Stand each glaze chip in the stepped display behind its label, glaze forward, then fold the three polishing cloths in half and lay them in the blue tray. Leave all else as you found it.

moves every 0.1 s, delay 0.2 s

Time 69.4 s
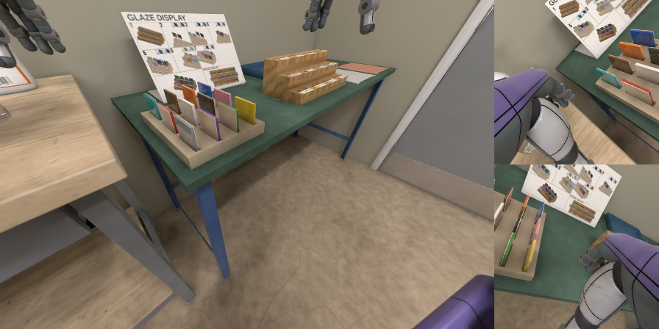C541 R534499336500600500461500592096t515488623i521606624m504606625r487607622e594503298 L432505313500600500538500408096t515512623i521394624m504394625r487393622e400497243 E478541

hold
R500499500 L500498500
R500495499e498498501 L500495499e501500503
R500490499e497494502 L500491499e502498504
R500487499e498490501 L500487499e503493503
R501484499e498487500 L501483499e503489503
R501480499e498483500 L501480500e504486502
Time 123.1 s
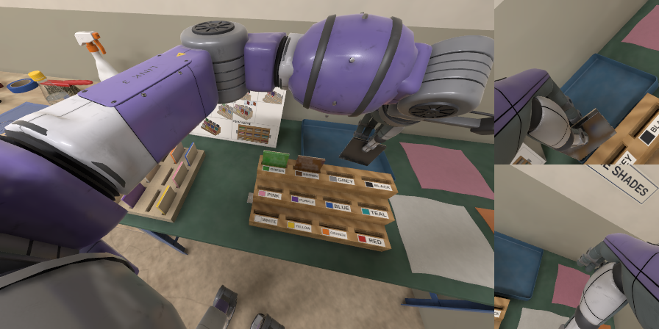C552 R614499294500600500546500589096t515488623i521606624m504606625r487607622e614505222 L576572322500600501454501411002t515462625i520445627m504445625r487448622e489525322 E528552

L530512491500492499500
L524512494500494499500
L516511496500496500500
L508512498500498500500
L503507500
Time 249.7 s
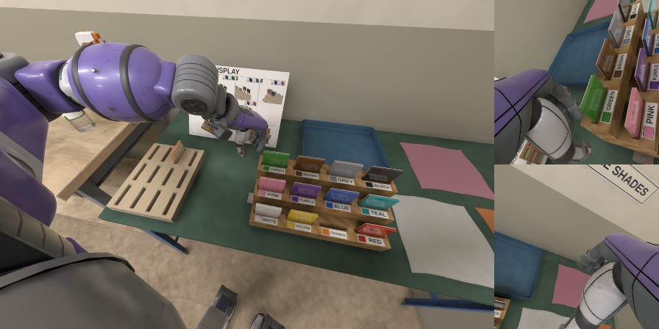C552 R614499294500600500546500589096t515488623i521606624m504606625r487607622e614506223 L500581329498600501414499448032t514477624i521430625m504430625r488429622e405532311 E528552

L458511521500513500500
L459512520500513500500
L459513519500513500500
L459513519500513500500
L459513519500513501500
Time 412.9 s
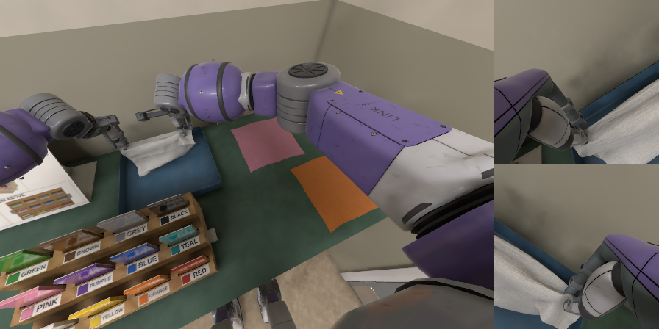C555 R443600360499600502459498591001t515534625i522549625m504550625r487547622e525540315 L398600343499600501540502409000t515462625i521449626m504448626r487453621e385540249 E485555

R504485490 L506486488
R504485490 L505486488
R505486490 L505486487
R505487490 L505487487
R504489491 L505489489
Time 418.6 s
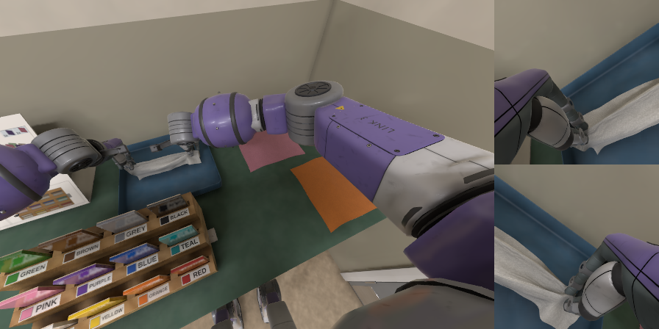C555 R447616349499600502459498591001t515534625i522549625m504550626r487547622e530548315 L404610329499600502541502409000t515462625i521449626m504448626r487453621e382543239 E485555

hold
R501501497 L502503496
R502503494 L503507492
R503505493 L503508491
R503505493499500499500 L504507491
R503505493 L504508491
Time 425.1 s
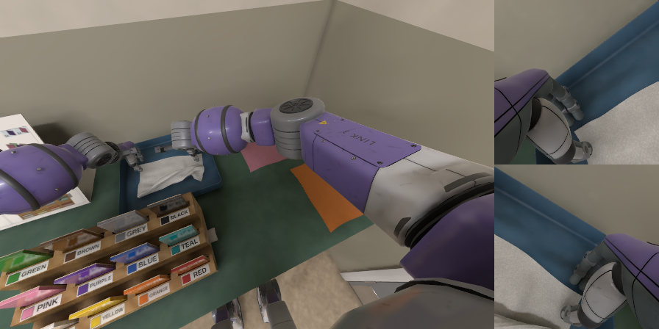C555 R449627354501600499477501597031t515524625i521570626m504570625r487570622e524554311 L398627341501600498536498407031t515477624i521430625m504430625r488430622e389551251 E485555

hold
L500501500
R500501500 L500502500
R500503500 L500502500
R500503500 L500503500
R500503500 L500503500
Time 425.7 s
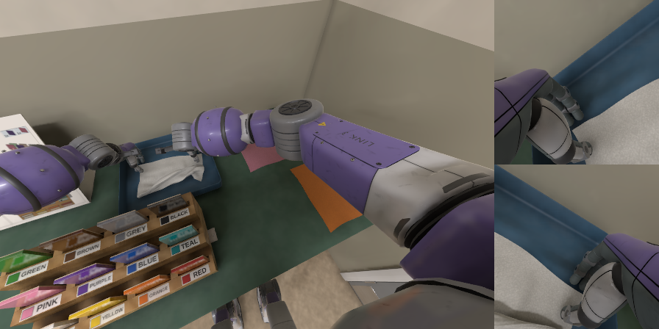C555 R449628354501600499477501597031t515524625i521570626m504570625r487570622e524554311 L398628341500600498536498407031t515477624i521430625m504430625r488430622e389551251 E485555

R500503500 L500503500
R500503500 L501503500
R500503500 L501503500
L500503500
L500504500
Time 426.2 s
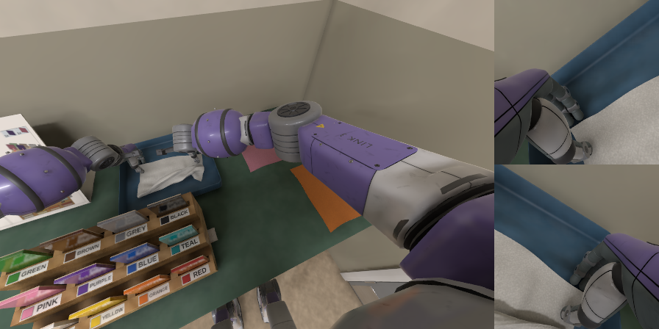C555 R449629354501600499477501597031t515523625i521570626m504570625r487570622e523555310 L398629341500600498536498407031t515477624i521430625m504430625r488430622e389552252 E485555

R501504500
Rt499500500 Lt500499500
R501503500 Li500499501
hold
Li500498501
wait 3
R500503500500500500500 L500504499500500500500t501499500i500497500
hold
L500504499500500500500i500497500
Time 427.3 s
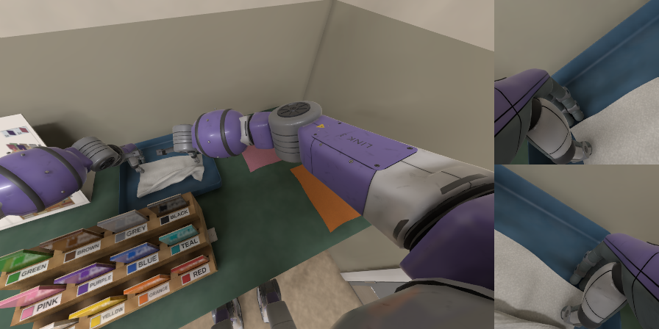C555 R449629354500600499477501597031t515524624i521570626m504570625r487570622e523555310 L398629342500600499536499407031t515476624i521431625m504430625r488430622e389552252 E485555

R501503500i501500499 Lt501500500
L500503500
Rt500505500i500495500m500495500r500495500 Lt500496500i500504500m500505500r500506500
R501503499i500497501 L500503499
Ri499497501m500495500r500495500 L501503498t500496500i500504500r500506500
R501503499t500505500i500495500m500495500r500495500 Lt500496500i500505500m500505500r500506500
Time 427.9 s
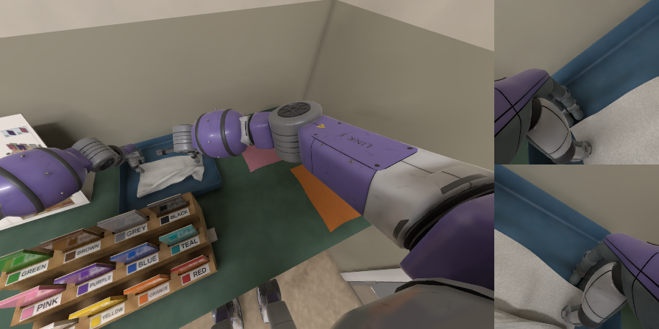C555 R449629354500600499477501597027t515525624i521568625m504568625r487568622e524555310 L398629342500600500536499407028t515475624i521431625m504433625r488432622e389552251 E485555

R501503499t500505500i500494500m500495500r500495500 L500504498t501496500r500506500
R502503498t500505500i500493500m500495500r500495500 L500504498t501496500i500505500m500505500r500506500
Rt500505500i500494500m500495500r500495500 L500504497t501496500i500505500m500505500r500506500
R501503499t500505500i500493500m500495500r500495500 L500503497t501496500i500505500m500505500r500506500
R501503498t500505500i500493499m500495500r500494500 L500504497t500496500i500506500m500505500r500506500
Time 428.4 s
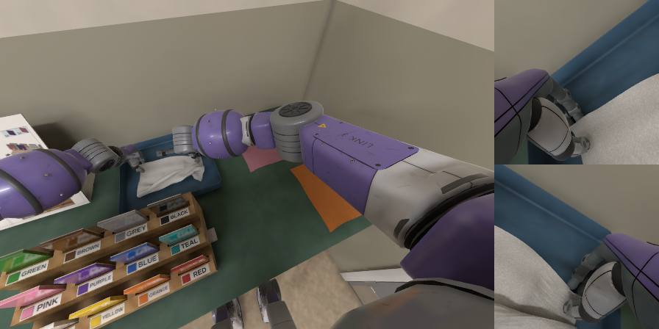C555 R449629353500600499477501597014t515532625i521561626m504560625r487560622e524555311 L398629341500600500536500407016t515469624i521437625m504440625r488442622e389552251 E485555

Rt500506500i500493500m500495500r500494500 L501504498t500496500i500506500m500505500r500506500
R501503499t500506500i500493500m500495500r500494500 Lt500496500i500506500m500505500r500506499
Rt500506500i500492499m500494500r500494500 L500504498t500495500i500507500m500505500r500505499
Rt500507499i500496498m500494499r500494500 Lt500495500i500507499m500505500
Rt501507498i499495498m500498499 Lt500494500i500509498m501506500
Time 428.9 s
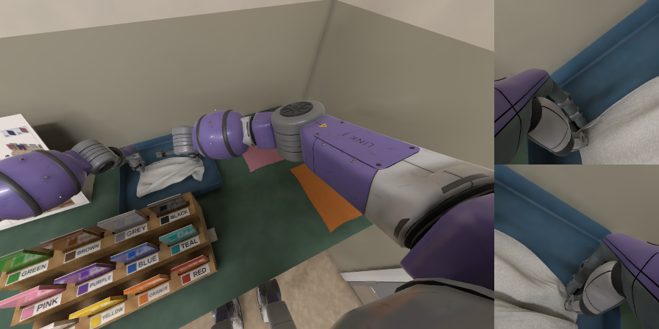C555 R450629352500600499477501597002t514536626i522554627m504553626r487552622e525555311 L399629340500600500536500407005t515465625i521443626m504447626r487451622e389552250 E485555

Rt502513496i499493497m500497498 Li500509497
R501503501t503518494i499491497m500496498 Lt502491497m501503498
Rt503521493i499490496m500495498 L499504499t503485495i499510496m500504497
Lt503481493i498511496m500505497
hold
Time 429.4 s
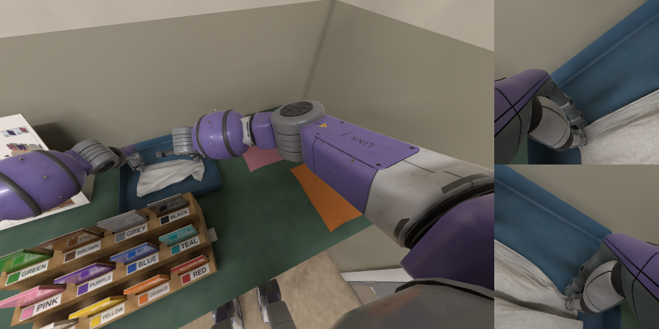C555 R449629352500600499477501597000t514538625i522550625m504548625r487547622e525555311 L399629340500600500536500407000t513463625i522450625m504451626r488453621e388552250 E485555

hold
Lt504482494
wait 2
R501497501501499500500 L498497497
R501491501501498500500 L498491496500499501500
R501486501500498500500t503513495 L500487497
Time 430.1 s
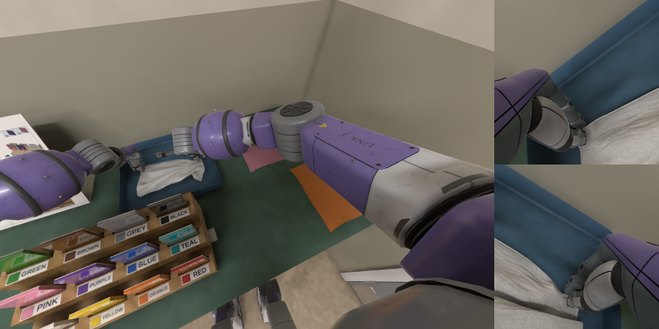C555 R450629352500600499477501597000t514542625i523552626m504548625r487547622e525555311 L399629340501600500536499407000t513462625i521451625m504452625r488453621e389552250 E485555

R501485500500498500500 L501485496500499500500
R500485500500497500500 L500484496
R500486500500497500500 L501485496
R500485500500497500500 L500485496500499500500
R500485500500497500500t502503499i498498499m501500499r500504500 L500485496
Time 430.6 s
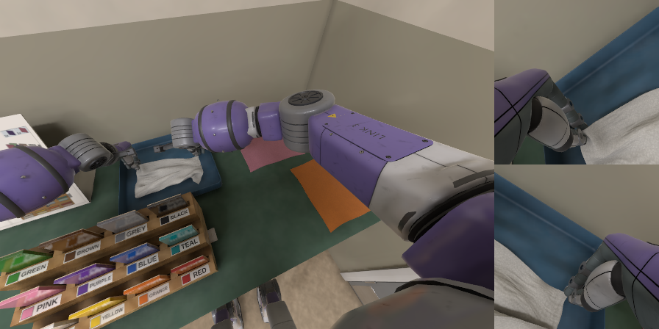C555 R450621352500600500472500596000t513545624i522549625m503549625r487547622e528551313 L399621337500600500537500407000t513462625i521451625m504452625r488453621e386549247 E485555

R501485500500497500500 L501485496500499500500
R501485501500498500500 L501486496
R500486500500498500500t501501499i500498499m499500500 L501486497
R500489500500498500500m499500500 L500488497500499500500
R500493500t501502499 L500493498
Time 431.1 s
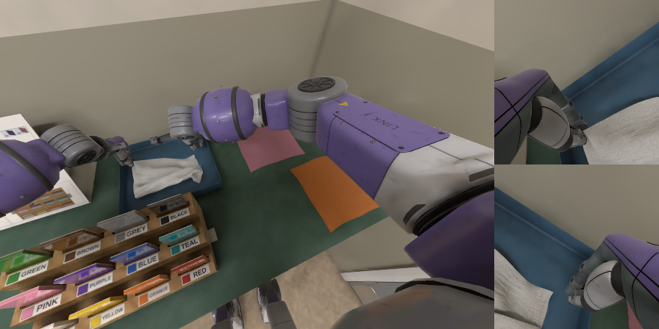C555 R450613352500600501468499595000t514544624i521551626m504550625r487550622e531546315 L400613335500600500539500408000t513462625i521451625m504452625r488453621e384546244 E485555

L500498499
hold
Rm501499500
R500501500m501500500r500501500
R497504499500499500500t501496500i500503500m500504500r500505500
R494508498500498500500t501486501i501513501m499513501r500514501
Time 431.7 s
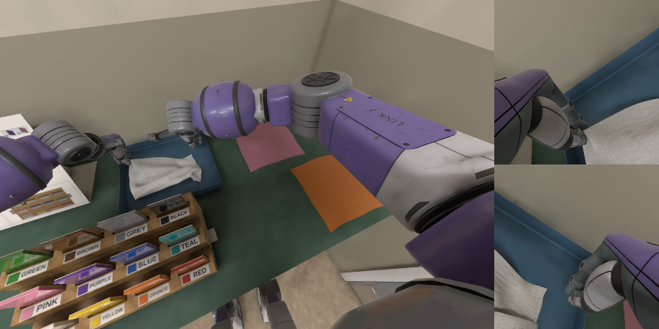C555 R450610352500600501466499594000t514544623i522551626m504550625r487550622e532544316 L399610335500600500540500408000t513462625i521451625m504452625r488453621e383544243 E485555

R493509498500498500500t500479500i501514500m499517501r500517500
R492509498500498500500t500482501i500516500m500514500
R492509498500498500500t500490500m501509499r500508499
R493509498500498500500
R493508498500498500500i499501500
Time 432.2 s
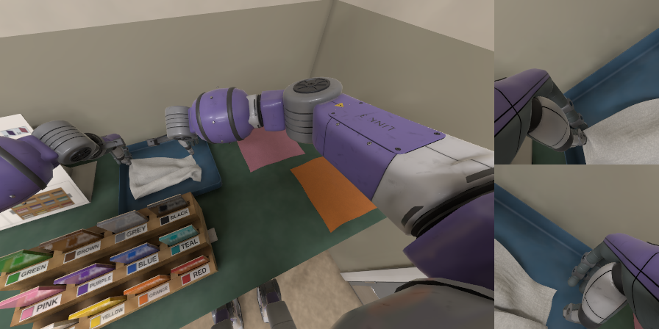C555 R447614351500600500463500593028t514524624i522568626m503567626r487568622e529546315 L399610335500600500539500408000t513462625i521451625m504452625r488453621e383544243 E485555

R492509498500498500500t501500500
R493509499501498500500t501501500
R494509498
R496511498500499501500
R498511498
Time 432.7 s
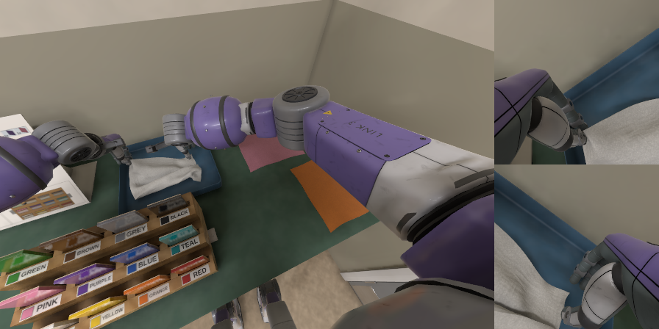C555 R443619350500600501460499592032t515523624i521570626m504570625r487570622e525549313 L399610335500600500539500408000t513462625i521451625m504452625r488453621e383544243 E485555

R499511498
R500511498
R500511498
R499510498
hold
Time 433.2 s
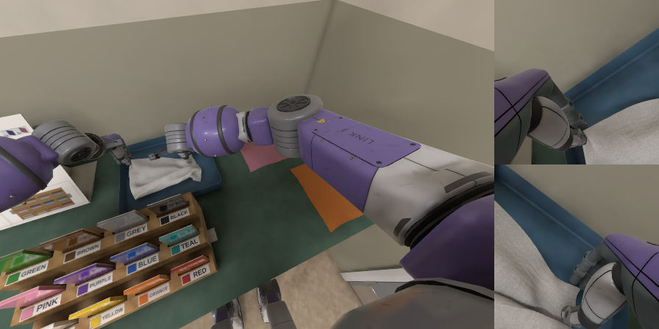C555 R442625349499600501459499591031t515524624i521570626m504570625r487570622e523552311 L399610335500600500539500408000t513462625i521451625m504452625r488453621e383544243 E485555

hold
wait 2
R500501500
R500503500
R500504500
R500504500
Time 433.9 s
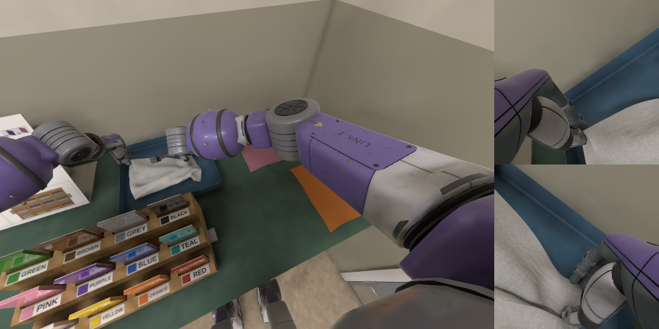C555 R442627349499600501459499591031t515524624i521570626m504570625r487570622e522554310 L399610335500600500539500408000t513462625i521451625m504452625r488453621e383544243 E485555

R500504500
R500504500
R500504500
R501505499t500500501
hold
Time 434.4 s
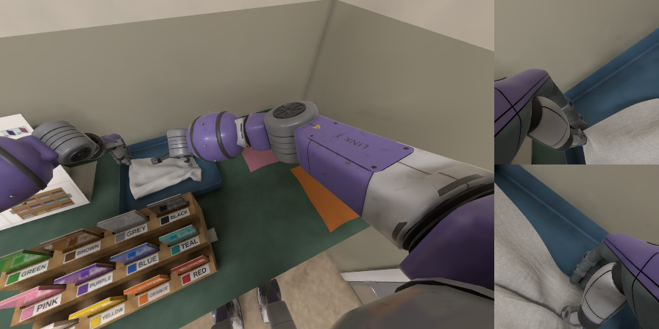C555 R442629349499600501459499591031t515524624i521570626m504570625r487570622e522555310 L399610335500600500539500408000t513462625i521451625m504452625r488453621e383544243 E485555

R501504500
Ri500499499
hold
hold
R500504500
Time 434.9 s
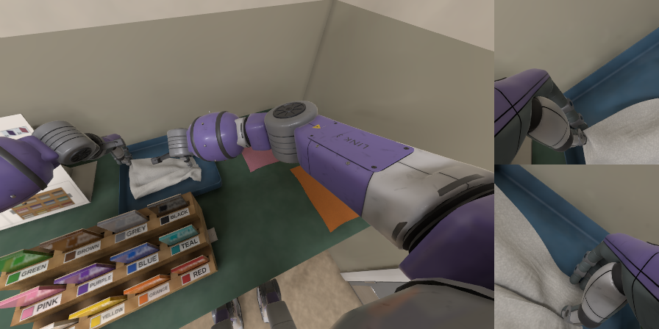C555 R442629349499600501459499591030t515524625i521569625m504570625r487570622e522555310 L399611335500600500539500408000t513462625i521451625m504452625r488453621e383544243 E485555

R500503500t500499500
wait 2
R501504500t501499500
R501504500499500499500
Rt501498500
Ri500501501
Rm500500501
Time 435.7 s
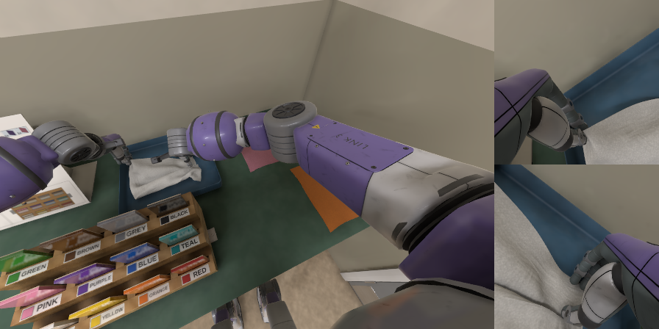C555 R442629349500600500459500591030t515524624i521569625m504570625r487570622e521555310 L399610335500600500539500408000t513462625i521451625m504452625r488453621e383544243 E485555

Rt500502500i500501500r500496500
Rt500508499i500498500m500499500r500495500
Rt501513497i500495499m500497499
R501504500t501513497i500494499
Rt501510498i500494499m500496500r500498500
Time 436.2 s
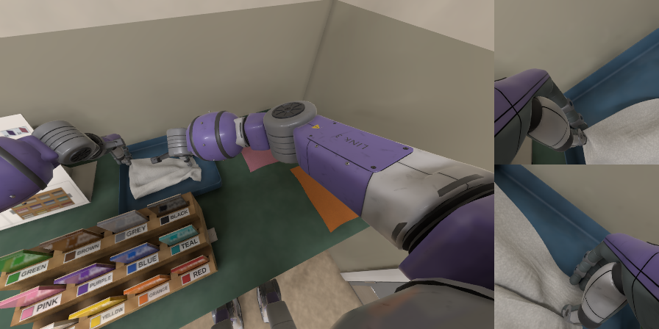C555 R442629349500600500459500591026t515527624i521568625m504569625r487567622e521555310 L399610335500600500539500408000t513462625i521451625m504452625r488453621e383544243 E485555

R501504499m500497500r500498500
Rt500504499i500497499m500497500r500497500
R500504499t500503499i500497499m500498500r500497500
Ri500497500m500498501r500497500
R501504499t500502500
